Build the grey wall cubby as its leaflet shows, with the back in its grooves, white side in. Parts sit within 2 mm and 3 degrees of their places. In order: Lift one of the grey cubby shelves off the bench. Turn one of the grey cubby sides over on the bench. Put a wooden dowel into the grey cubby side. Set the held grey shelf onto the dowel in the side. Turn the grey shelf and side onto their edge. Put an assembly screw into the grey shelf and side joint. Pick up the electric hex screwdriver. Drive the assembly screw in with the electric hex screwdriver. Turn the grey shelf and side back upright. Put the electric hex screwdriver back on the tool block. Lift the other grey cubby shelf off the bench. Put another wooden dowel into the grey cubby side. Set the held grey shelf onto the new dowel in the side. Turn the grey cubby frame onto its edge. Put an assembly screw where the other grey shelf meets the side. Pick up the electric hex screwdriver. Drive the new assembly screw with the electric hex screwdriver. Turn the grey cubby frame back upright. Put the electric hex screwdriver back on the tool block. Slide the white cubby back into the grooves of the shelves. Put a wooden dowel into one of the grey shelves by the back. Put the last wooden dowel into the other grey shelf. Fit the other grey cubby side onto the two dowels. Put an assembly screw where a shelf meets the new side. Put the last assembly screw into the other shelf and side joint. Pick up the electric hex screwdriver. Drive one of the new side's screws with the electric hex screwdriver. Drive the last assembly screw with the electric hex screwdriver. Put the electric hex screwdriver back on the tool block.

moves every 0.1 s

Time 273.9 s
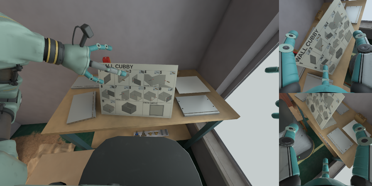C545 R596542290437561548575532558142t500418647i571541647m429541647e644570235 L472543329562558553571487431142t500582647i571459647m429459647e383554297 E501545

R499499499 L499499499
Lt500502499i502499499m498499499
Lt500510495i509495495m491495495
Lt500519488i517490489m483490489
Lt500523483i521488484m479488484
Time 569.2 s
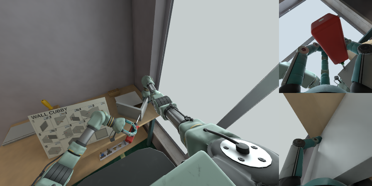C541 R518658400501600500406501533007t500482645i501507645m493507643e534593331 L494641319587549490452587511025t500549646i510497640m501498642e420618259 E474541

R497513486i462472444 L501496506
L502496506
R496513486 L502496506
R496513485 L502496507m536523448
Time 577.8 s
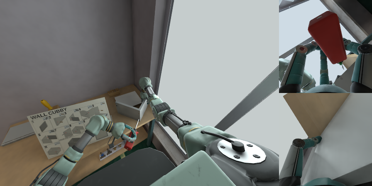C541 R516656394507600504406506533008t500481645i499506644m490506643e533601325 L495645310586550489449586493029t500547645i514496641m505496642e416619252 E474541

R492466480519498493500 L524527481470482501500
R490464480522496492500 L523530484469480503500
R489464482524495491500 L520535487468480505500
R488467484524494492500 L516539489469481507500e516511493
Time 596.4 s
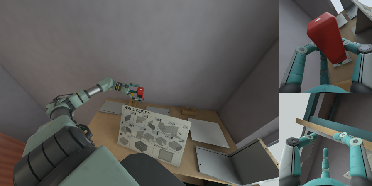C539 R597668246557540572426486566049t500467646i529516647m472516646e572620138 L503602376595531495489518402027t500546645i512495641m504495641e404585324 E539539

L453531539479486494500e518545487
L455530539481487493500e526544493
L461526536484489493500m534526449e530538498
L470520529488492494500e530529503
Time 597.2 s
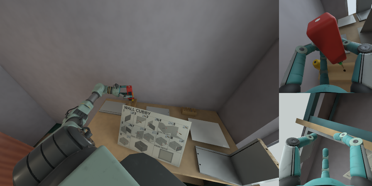C539 R597668246557540572426486566049t500467646i529516647m472516646e572620138 L484615394598521505507491401027t500545645i513495641m504495642e415602321 E539539

hold
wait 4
L501497498
hold
L501497498
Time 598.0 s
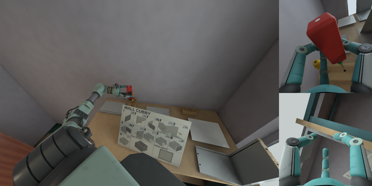C539 R597668246557540572426486566049t500467646i529516647m472516646e572620138 L484615395598520505507490401027t500545645i513495641m504495642e416602322 E539539

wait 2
L500500498500500501500
L500504498501500501500
L500508497501500502500
L500511497502500503500
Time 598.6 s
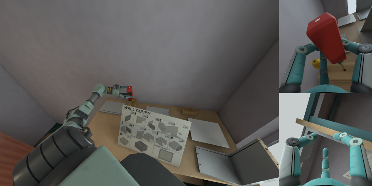C539 R597668246557540572426486566049t500467646i529516647m472516646e572620138 L484617394597522505507491401027t500545645i513495641m504495642e416603322 E539539

L500511497
L500511497
L500515498
L500520498
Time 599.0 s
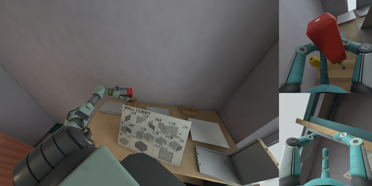C539 R597668246557540572426486566049t500467646i529516647m472516646e572620138 L484620394597523506508492401027t500545645i513495641m504495642e416604321 E539539

L501528498
L501534498
L501534498
L500533498
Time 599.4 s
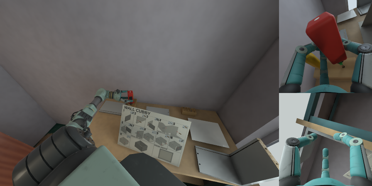C538 R597668246557540572426486566049t500467646i529516647m472516646e571620139 L484631394597524505507492401028t500545645i513495641m504495642e420607322 E539539

L499531497
Lm533527449
hold
R500499498
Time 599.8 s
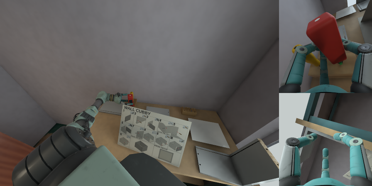C539 R597668246557540572426486566049t500467646i529516647m472516646e572620138 L484636394597523505507492401028t500546645i513495641m504495642e423608321 E539539

L500497498
hold
hold
hold
Lt500472493i477512484m521517478
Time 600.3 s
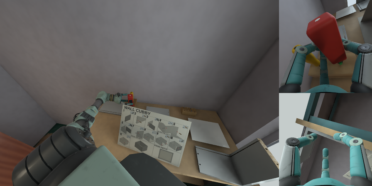C539 R597668246557540572426486566049t500467646i529516647m472516646e572620138 L484636394597523505507492401028t500546645i513495641m504495642e423608322 E539539

Lt500499500i499500500m501500500
Lt500502500i501500500m499500500
Lt500503500i502500500m498500499
Lt500503500i502500500m498500499
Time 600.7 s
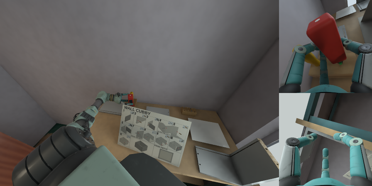C539 R597668246557540572426486566049t500467646i529516647m472516646e572620138 L484635394597523506508492401032t500549645i515494642m502493643e423608322 E539539

Lt500507501i511494502m489496501
Lt500514501i521486504m473488503
Lt500511501i521486503m465485503
Lt500504501i516489503m468487503
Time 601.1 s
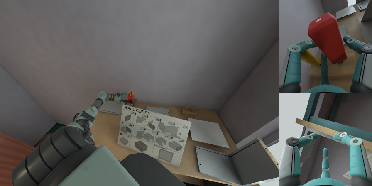C539 R597668246557540572426486566049t500467646i529516647m472516646e572620138 L484635394597523506508492401064t500561646i531483646m481485645e423608322 E539539

Lt500496501i508494501
Lt500493500
Lt500493500i502498500
Lt500493500
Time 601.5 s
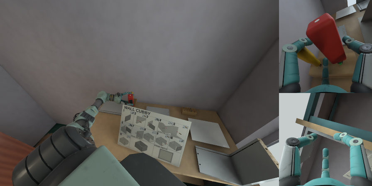C539 R597668246557540572426486566049t500467646i529516647m472516646e572620138 L484635394597523505508492401080t500555646i539478647m461477647e423608322 E539539

Lt500493500m499500500
Lt500493500
hold
hold
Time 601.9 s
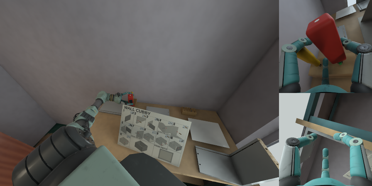C539 R597668246557540572426486566049t500467646i529516647m472516646e572620138 L484635394597523505508492401077t500548647i540477647m461477647e423608322 E539539

L495497498t500498500
L489496498t500498500
L479493498t500498500e493497498
L472492497t500498500e492496498
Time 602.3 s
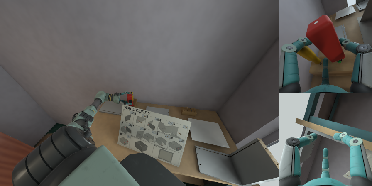C539 R597668246557540572426486566049t500467646i529516647m472516646e571620138 L481634394597523506508492401076t500547647i540477647m461477647e422608322 E539539

L472492497t500499500e493496498
L476493497
L485494498t500499500
L492496498
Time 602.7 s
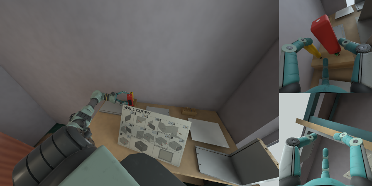C539 R597668246557540572426486566049t500467646i529516647m472516646e572620139 L474633394597523506508492401075t500546647i540477647m461477647e420607321 E539539

hold
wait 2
Lt500501500m499499500
Lt500511501i509495501m491495501
Lt500532498i528484498m472484498
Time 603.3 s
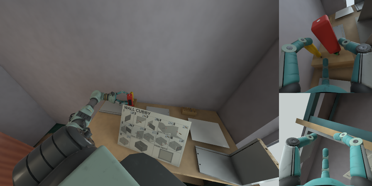C539 R597668246557540572426486566049t500467646i529516647m472516646e572620139 L473633394597523506508492401079t500548647i541476647m459476647e419606321 E539539

Lt500551488i545474489m455474489
Lt500549482i547473481m453473481
Lt500534482i533481482m467481482
Lt500517489
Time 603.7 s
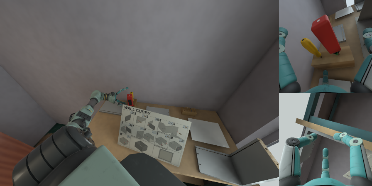C539 R597668246557540572426486566049t500467646i529516647m472516646e572620138 L473633393597523505508492401142t500599635i590448633m410448634e419606321 E539539

Lt500508493
Lt500507493
hold
L500498499501500500500t500497502i496502503m504502503
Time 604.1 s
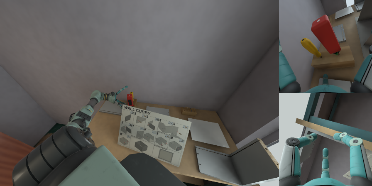C539 R597668246557540572426486566049t500467646i529516647m472516646e572620138 L473633394597523505508492401142t500608628i595445629m405445629e419606321 E539539

L497494500503501502500i494503505m505503505
L493490502507502505500t500483511i477513516m522513516
L485482505513504511500t500496503i495503504m505503504
L478475508519507516500t500484509i478513512m522513512
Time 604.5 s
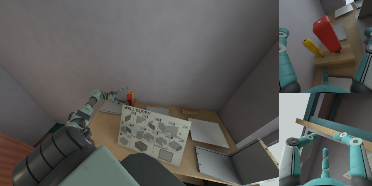C539 R597668246557540572426486566049t500467646i529516647m472516646e572620138 L472631394596527505506498400142t500597635i581453640m418453640e418605322 E539539

L472471509524509520500t500507496i509495493m491495493
L469470510527511523500m491495493
L468473509528513525500t500510494
L467477508528514526500
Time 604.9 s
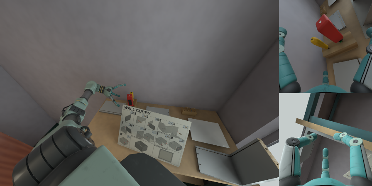C539 R597668246557540572426486566049t500467646i529516647m472516646e572620138 L463624398589546505494524403142t500603632i588449634m412449635e412596324 E539539

L468481507527516527500
L469486506526517527500
L470491505525519528500
L471496504524520529500
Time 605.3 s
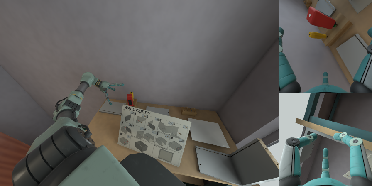C539 R597668246557540572426486566049t500467646i529516647m472516646e572620138 L453620400574567507468544416142t500604631i590448633m410448633e408588326 E539539

L471501503522521530500
L472505502520522530500e498491503
L474510501517523530500
L475513501515524531500
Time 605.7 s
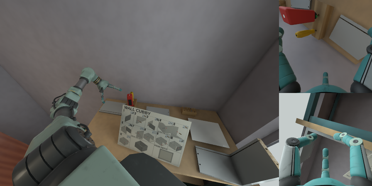C539 R597668246557540572426486566049t500467646i529516647m472516646e572620138 L445621401555583510441547434142t500604631i590448633m410448633e407584327 E539539

L477517502512525531500
L478520503510526531500
L479524503507526530500
L480527504505526530500
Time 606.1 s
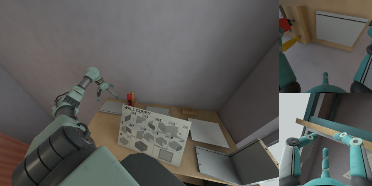C539 R597668246557540572426486566049t500467646i529516647m472516646e572620139 L436629403526596510412527462142t500604631i590448633m410448633e408584328 E539539

L481530505503526529500
L482532506501525528500
L484535507499525527500
L485537507497524527500
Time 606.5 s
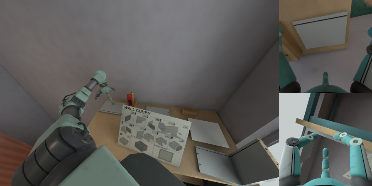C539 R597668246557540572426486566049t500467646i529516647m472516646e572620138 L430637404502600509401504485142t500604631i590448633m410448633e414587331 E539539

L487538508496524525500
L488536508495522523500
L490530507495518518500
L493523505496513514500
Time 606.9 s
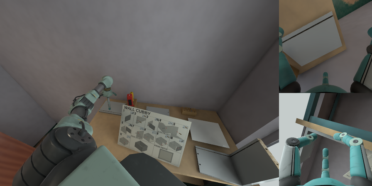C539 R597668246557540572426486566049t500467646i529516647m472516646e572620138 L425650407477597506404476512142t500604631i590448633m410448633e423591334 E539539

L496513502498508509500
L498506500
hold
hold
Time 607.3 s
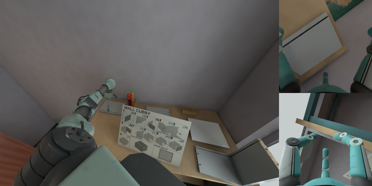C539 R597668246557540572426486566049t500467646i529516647m472516646e571620138 L423654408470595506407469519142t500604631i590448633m410448633e427592336 E539539

hold
hold
L500505499
L500512499
L499523499
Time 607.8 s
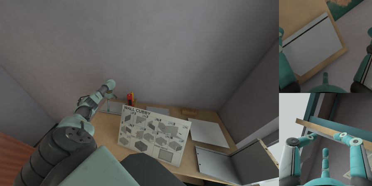C539 R597668246557540572426486566049t500467646i529516647m472516646e572620138 L423655408469595506407469519142t500604631i590448633m410448633e427593336 E539539

L499529499
L499531499
L500528499
L500521499
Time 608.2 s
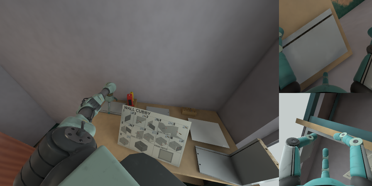C539 R597668246557540572426486566049t500467646i529516647m472516646e572620138 L423665408470595506407469519142t500604631i590448633m410448633e431595336 E539539

L500516498
L500509498
L500504498500500500500
hold
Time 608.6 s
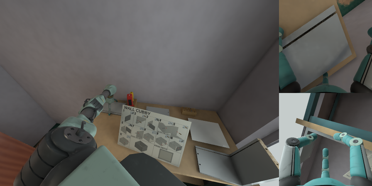C539 R597668246557540572426486566049t500467646i529516647m472516646e571620138 L423669408470595506407469519142t500604631i590448633m410448633e434596336 E539539

hold
hold
hold
Lt500491507i493504505m507504505
Lt500488509i490506507m510506507
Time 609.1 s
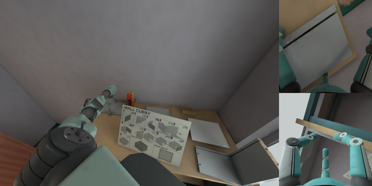C539 R597668246557540572426486566049t500467646i529516647m472516646e571620138 L423669408470595506407469519142t500603632i589448633m411449633e434596337 E539539

Lt500488509i490506507
Lt500489508i491505507m508504506
Lt500490506i499500500m512506508
Lt500491505i499500500m501500500
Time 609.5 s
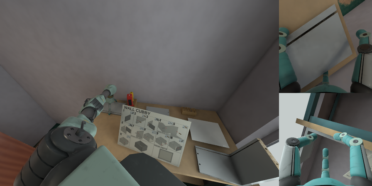C539 R597668246557540572426486566049t500467646i529516647m472516646e571620139 L423669409470595506407470519142t500586644i585452637m417453639e434596337 E539539

Lt500491503
hold
Li499500500
hold
Lm500499500
Li500499500
Lt500504499i496502503m505502503
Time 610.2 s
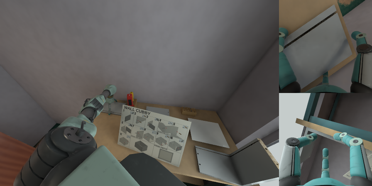C539 R597668246557540572426486566049t500467646i529516647m472516646e571620139 L423669408470595506407469519142t500579647i585451636m415451637e434596337 E539539

Lt500490503i477513511m525514511
Lt500469504i452527512m549528512
Lt500452502i433538506m568539505
Lt500460499i433534503m567534502
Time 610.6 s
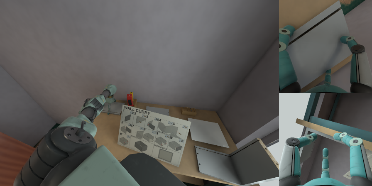C539 R597668246557540572426486566049t500467646i529516647m472516646e571620139 L423669409471595506407470519135t500552651i581465640m420467641e434596337 E539539

Li433527501m568527500
Li433523500m569522499
Lt500488499i434522500m568520499
L499501498t500492499i437520501m565517500
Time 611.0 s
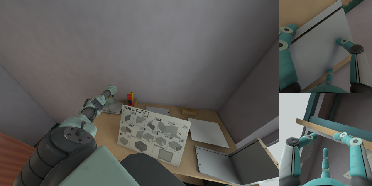C539 R597668246557540572426486566049t500467646i529516647m472516646e571620139 L423669409468594507408467519123t500540650i580472642m420475642e434596337 E539539

Lt500498500i443515504m559513503
Lt500505501i451510506m550508506
Lt500513501i461504508m540502508
Lt500522500i471498507m530496507
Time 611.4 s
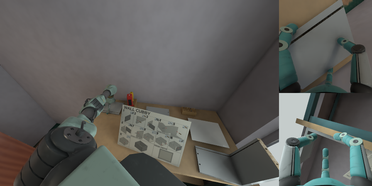C539 R597668246557540572426486566049t500467646i529516647m472516646e571620139 L423669409468595507408467519126t500544651i580472642m420475642e434596337 E539539

Lt500526498i481492506m520491506
Lt500526496i491487502m511486503
L501499498t500514496i480494506m520492505
L502498498t500505497i476498507m523496506
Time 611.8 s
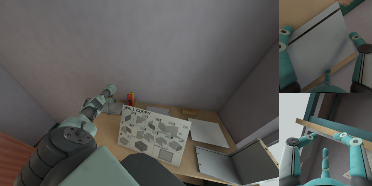C539 R597668246557540572426486566049t500467646i529516647m472516646e572620139 L423669409470595506407469519142t500574648i582462640m419464641e434596337 E539539

L502496498i473502508m527499507
L502494498i469503509m530500508
L501491498i466504509m533501508
L500488499i463505509m536503508
